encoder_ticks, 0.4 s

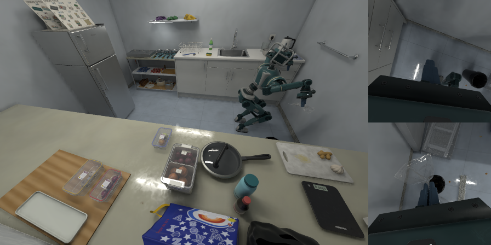R joints 78 134 -51 125 -91 98 64, 164 -583 880, 14 -45 -88, -95 -31 1, 2. L joints 129 63 -91 125 108 -99 -116, 363 243 902, 31 1 -95, 1 -100 0, 0. Torso joints 130. Base. Camera -792 -1696 1640, -12 71 -69, 99 13 -4
2934,3570,1464,3471,1007,3163,2776,2,3515,2767,1014,3472,3277,918,729,0,130,0,0,2048

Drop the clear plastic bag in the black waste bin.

2929,3564,1485,3460,1016,3178,2771,0,3525,2761,1017,3459,3287,909,725,1,96,0,0,2048
